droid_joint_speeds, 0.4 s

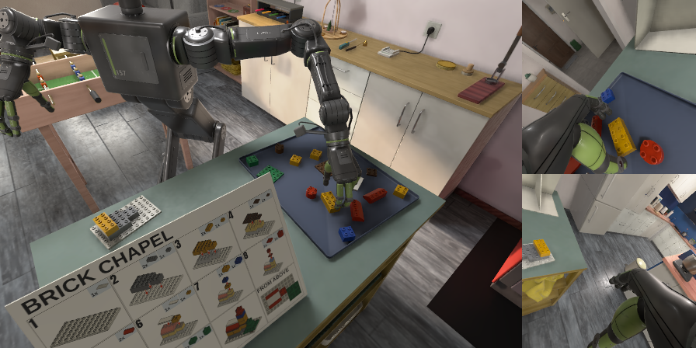R joints 109 47 -86 137 -105 92 -91, 379 -130 227, 0 0 -100, 100 0 0, 96, tips 15 -12 123, 21 106 124, 4 106 125, -13 107 122, -28 104 102. L joints 77 113 -98 93 85 -33 14, 290 673 50, 0 0 -100, -88 -47 0, 74, tips 15 -2 124, 24 -91 125, 6 -91 125, -10 -40 66, -21 -39 59. Torso joints 416. Base. Camera 859 588 626, -71 -16 -69, -22 98 1

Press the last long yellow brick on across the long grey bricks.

[0.00, 0.00, 0.00, 0.00, 0.00, 0.00, 0.00, 0.00, 0.000, 0.000, 0.000, 0.000, 0.000, 0.000, 0.000, 0.000, 0.000, 0.000, 0.000, 0.000, 0.000, 0.000, 0.000, -0.04, -0.08, -0.14, -0.05, -0.04, 0.18, 0.07, 0.24, -0.001, -0.006, 0.000, 0.000, 0.008, 0.000, 0.000, 0.006, 0.000, 0.000, 0.000, 0.000, 0.000, 0.000, 0.000, 0.000, 0.000, 0.000, 0.000]
